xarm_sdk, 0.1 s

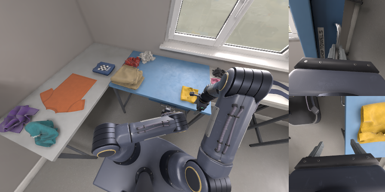R 495 -252 871, 0 1 -100, 100 0 0, 90. L 540 -57 691, 91 0 -41, -41 0 -91, 10. Base. Camera 41 21 1555, 53 18 -83, 32 -95 0
right.set_servo_cartesian([495.3, -251.6, 871.3, -179.9, -0.3, 89.9])
right.set_gripper_position(697)
left.set_servo_cartesian([539.9, -57.0, 690.6, -114.1, 0.1, -90.0])
left.set_gripper_position(76)
base.move(0.0, 0.0, 0.0)

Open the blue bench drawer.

right.set_servo_cartesian([495.1, -251.8, 871.4, -179.9, -0.2, 89.9])
left.set_servo_cartesian([527.9, -57.7, 690.7, -114.0, 0.0, -89.9])
left.set_gripper_position(2)
base.move(-0.1, -0.1, 0.0)
